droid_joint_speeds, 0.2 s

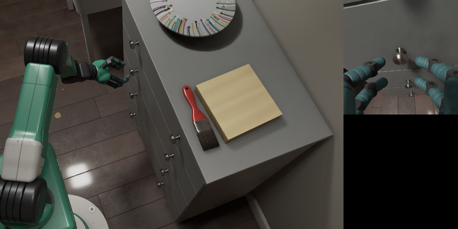R joints -63 73 92 69 -47 82, 489 467 659, 81 8 -58, 0 -99 -14, 44, tips 18 -30 146, 18 30 146, -18 30 146, -18 -30 146. Torso joints 715. Camera 257 -285 1964, 25 35 -90, 92 -38 10

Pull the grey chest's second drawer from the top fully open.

[0.10, 0.14, -0.22, -0.03, 0.06, -0.10, 0.65, 0.000, 0.000, 0.000, 0.000, 0.000, 0.000, 0.000, 0.000, 0.000, 0.000, 0.000, 0.000, 0.000]
